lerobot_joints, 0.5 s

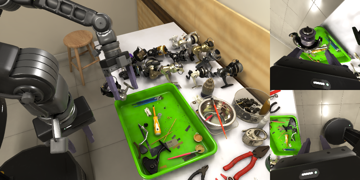R joints -46 17 -59 107 2 60 66, 469 -265 216, 1 11 -99, -98 -20 -4, 40. L joints -2 58 17 66 -6 50 -45, 650 -49 122, 8 -52 -85, 86 47 -21, 87. Torso joints 525. Camera 554 -554 660, 17 67 -72, 94 -33 -8
{"right_j1.pos": -46.1, "right_j2.pos": 17.4, "right_j3.pos": -59.1, "right_j4.pos": 106.9, "right_j5.pos": 1.8, "right_j6.pos": 60.4, "right_j7.pos": 66.0, "right_grip.pos": 37, "left_j1.pos": -1.6, "left_j2.pos": 58.3, "left_j3.pos": 17.4, "left_j4.pos": 66.2, "left_j5.pos": -5.8, "left_j6.pos": 50.2, "left_j7.pos": -45.4, "left_grip.pos": 79, "t1.pos": 524.7}

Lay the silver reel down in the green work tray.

{"right_j1.pos": -46.1, "right_j2.pos": 17.4, "right_j3.pos": -59.1, "right_j4.pos": 106.9, "right_j5.pos": 1.8, "right_j6.pos": 60.4, "right_j7.pos": 66.1, "right_grip.pos": 37, "left_j1.pos": -8.7, "left_j2.pos": 73.5, "left_j3.pos": 19.5, "left_j4.pos": 42.6, "left_j5.pos": -14.7, "left_j6.pos": 59.0, "left_j7.pos": -68.0, "left_grip.pos": 71, "t1.pos": 524.8}
